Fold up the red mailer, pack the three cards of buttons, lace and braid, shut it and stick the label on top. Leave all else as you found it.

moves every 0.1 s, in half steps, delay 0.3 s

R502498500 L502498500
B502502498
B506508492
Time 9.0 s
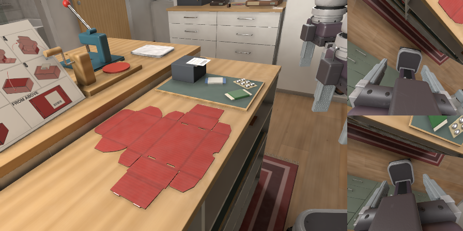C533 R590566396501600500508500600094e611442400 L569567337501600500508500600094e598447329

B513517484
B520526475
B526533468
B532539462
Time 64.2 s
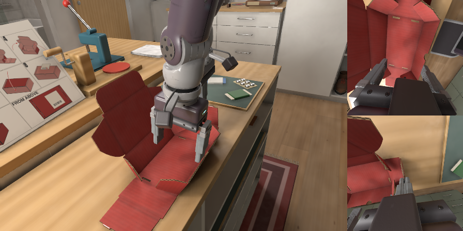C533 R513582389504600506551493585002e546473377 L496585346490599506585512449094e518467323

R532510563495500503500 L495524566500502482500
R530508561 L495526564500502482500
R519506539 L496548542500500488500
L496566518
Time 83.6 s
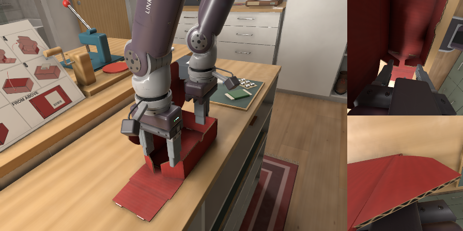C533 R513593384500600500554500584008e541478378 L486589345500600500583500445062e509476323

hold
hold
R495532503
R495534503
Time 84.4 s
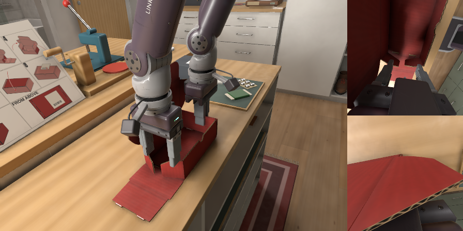C533 R513594385499600501554500584009e541479378 L486589345500600501583500445062e509476323

hold
R496524501498500500514
R496516501498500498520
R493508495503500494500
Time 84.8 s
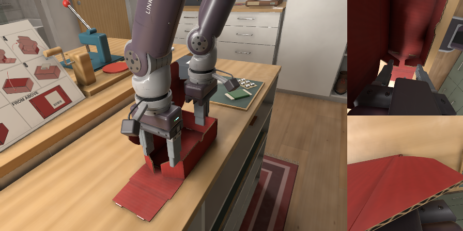C533 R513594385499600501554500584008e541479378 L486589345500600500583500445062e509476323

R487492490511500491500
R491496495522500487500
R494504503527500483493
R497506508520500487500
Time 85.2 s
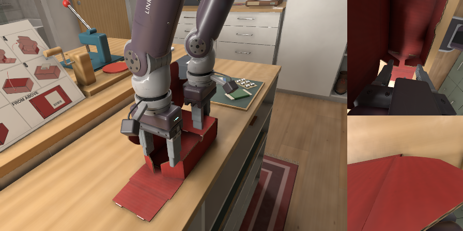C533 R513594384502600502554497584029e540480377 L486589345500600500583500445062e509476323

R499504510509500495490
R497502510502500498490
R497502510
R495504505500500500500
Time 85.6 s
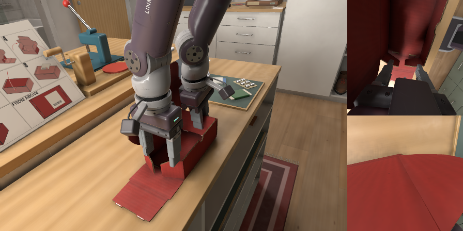C533 R513594384511598517553480582022e538482371 L486589345500600500583500445062e509476323

hold
hold
hold
hold
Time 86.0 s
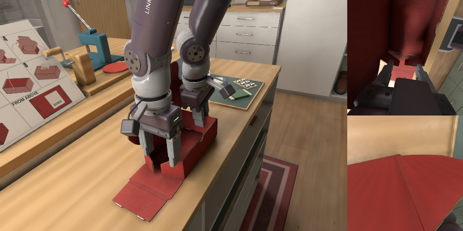C533 R513594385511598517553480582015e538481371 L486589345500600500583500445062e509476323

R495504505
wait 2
R495502505491500505492
R495498503480500511492
R495496503476500515486
R495498505480500513500
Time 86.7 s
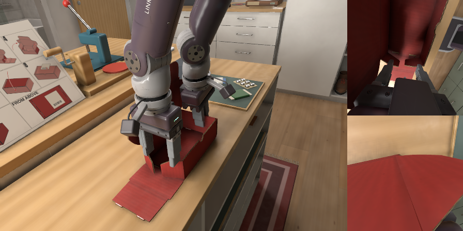C533 R513594385511598517553480582015e538481371 L486589345500600500583500445062e509476323

R495502505489500507500
hold
R495506505
R495512505
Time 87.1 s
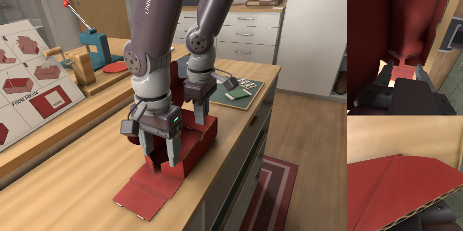C533 R513593384501600501554498584010e541478377 L486589345501600501583500445062e509476323

R495514505498500502500
R495516505
R495518503
R495522503
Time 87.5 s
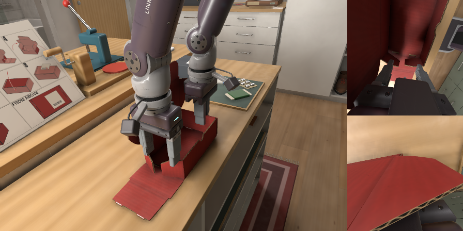C533 R513594385500600500554500584009e541479378 L486589345500600501584500445062e509476323

hold
hold
R494526503
R494530503
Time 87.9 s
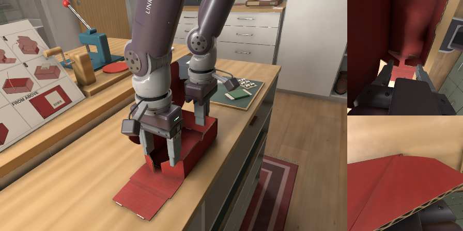C533 R513594385500600500554500584009e541479378 L486589345500600501584500445062e509476323

hold
hold
hold
R495522503498500500513
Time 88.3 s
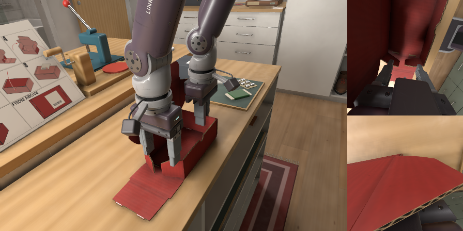C533 R513594385500600500554500584009e541479378 L486589345500600501584500445062e509476323

R494516501500500500519
R490506497505500497500
R487492490511500491500
R489496494522500487500
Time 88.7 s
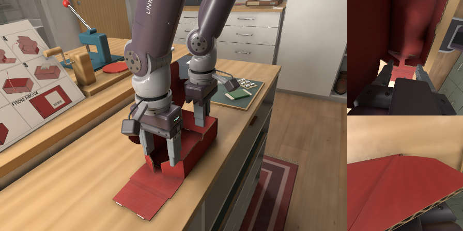C533 R513595385501600500554499584029e540480378 L486589345501600501584500445062e509476323

R494504503527500483490
R497504508520500489490
R497504508509500495490
R495502505502500498490
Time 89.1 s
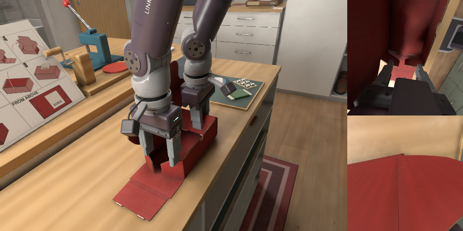C533 R513594384507599511554487583030e539480373 L486589345500600500584500445062e509476323

R495502507
hold
R495504505
hold
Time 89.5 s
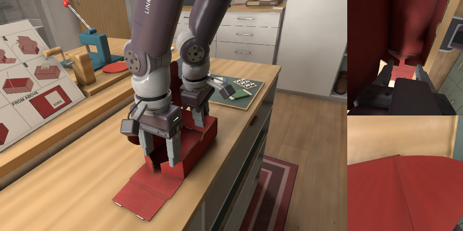C533 R513594385511598517553480582017e538482371 L486589345500600500583500445062e509476323

R495504503500500500508
hold
R495504505502500498500
hold
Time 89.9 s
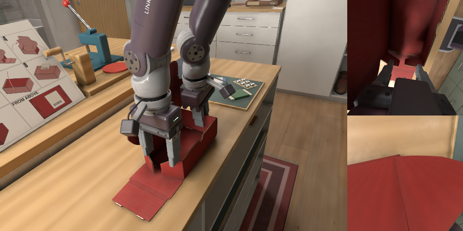C533 R513594385511598517553480582016e538481371 L486589345500600500584500445062e509476323

hold
R494500503491500505490
R494498501480500511500
R495498503476500515500
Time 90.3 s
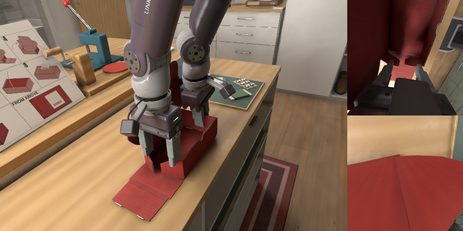C533 R513594385511598517553480582017e538481371 L486589345500600500584500445062e509476323

R495500503480500511494
R495500505489500507494
R497502506496500501494
R497506506500500500500
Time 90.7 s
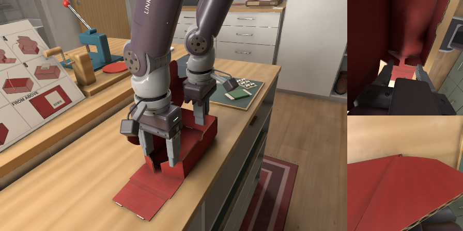C533 R513593384502600503554497584012e541479376 L486589345501600500583500445062e509476323

R497512506 L496520501
R495514505
R495516505
R495518505
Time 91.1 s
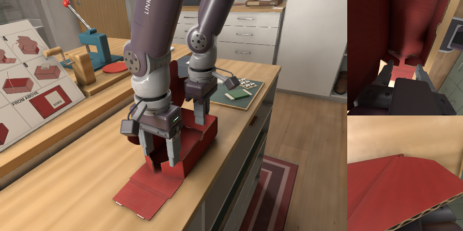C533 R513593384500600499554501584012e542478378 L486589345501600501584500445062e509476323

R494518503
hold
hold
R494522503
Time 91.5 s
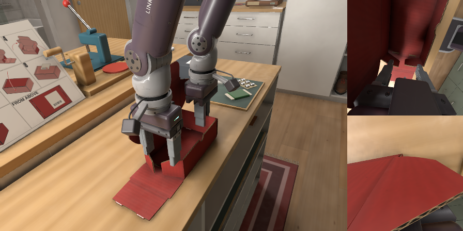C533 R513594385499600499554501584011e541479378 L486589345500600501584500445062e509476323

R494524503
hold
hold
R494528503
R494532503
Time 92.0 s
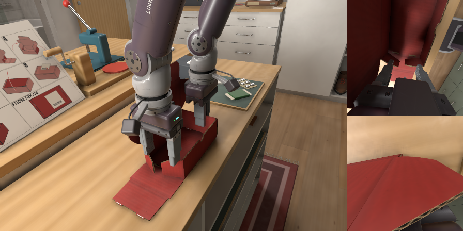C533 R513594385499600499554501584011e541480378 L486589345500600501584500445062e509476323

hold
hold
R494526503500500500511
R494518501502500498517
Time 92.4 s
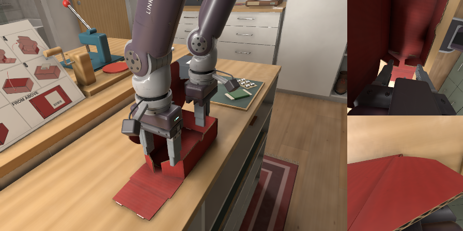C533 R513594385500600499554501584011e541480378 L486589345500600501584500445062e508476323

R490506497507500495500
R487484490513500492500
R489490492522500487500
R494500501527500481493
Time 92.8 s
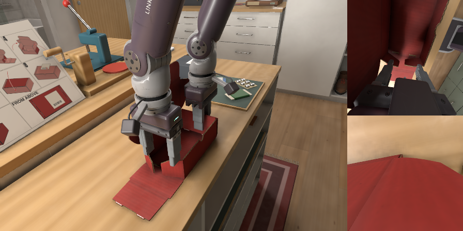C533 R513596385501600500554499584029e540481378 L486589345501600501584500446062e509476323

R497504508520500487500
R497504508509500495490
R495504507502498500490
R495504505
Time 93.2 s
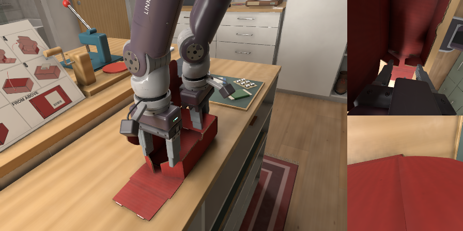C533 R513594384511598515554481582026e538481372 L486589345501600500584500445062e509476323

R495502503
R495504503
hold
hold
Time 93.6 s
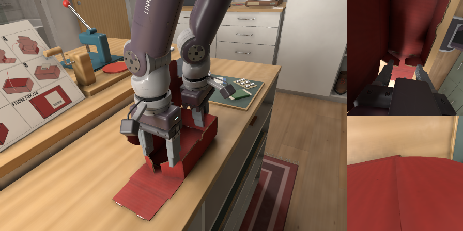C533 R513594385510598517553480582018e538481371 L486589345500600500583500445062e509476323

R496500501491500505490
R494498501481500509500
R494498501478500513492
R495500503480500511493
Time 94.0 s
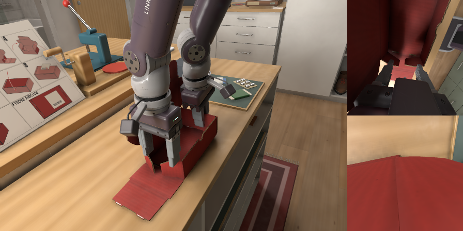C533 R513594385510598516553481583017e538481371 L486589345501600500583500445062e509476323

R495500505489500507494
R497502506496500501494
R495506505
R495510505
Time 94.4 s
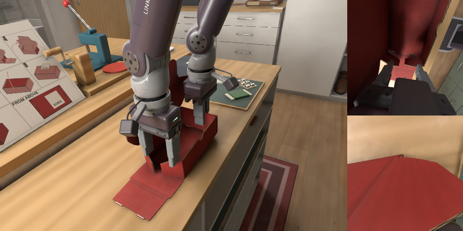C533 R513593384500600500554500584013e542478377 L486589345501600500583499445062e509476323

R495514505
R495516505
R495516503
R495516503
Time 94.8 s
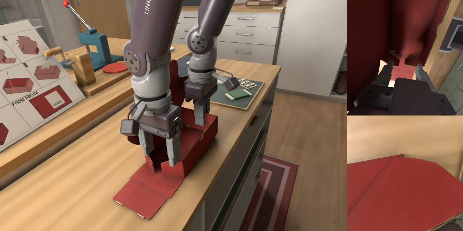C533 R513594385500600499555501584013e541479378 L486589345501600501584500445062e509476323

hold
hold
hold
R492502499500500500510
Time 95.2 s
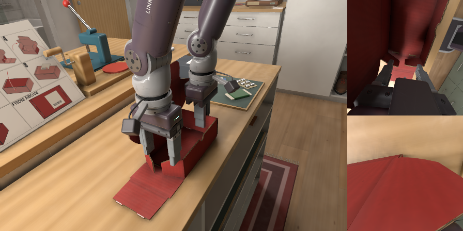C533 R514596385500600499555501584012e541480379 L486589346501600501584500445062e509476323

R490496497502500498515
R487494490507498495500
R486498488514498490500
R491504495522500485500
